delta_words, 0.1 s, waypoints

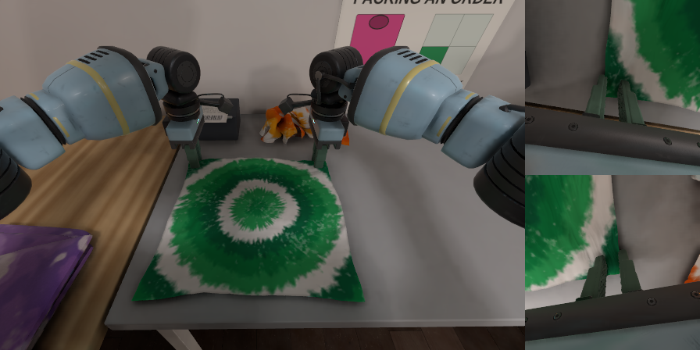R 131 349 439, 0 100 0, -1 0 100, 18. L -159 349 440, 0 100 1, 0 1 -100, 16. Base. Head 0 42. Camera 363, 0 67 74, 100 0 0

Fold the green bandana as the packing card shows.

R down 4 tipaway 0 close 7 L down 2 tipaway 0 close 4 B500500500 E496501
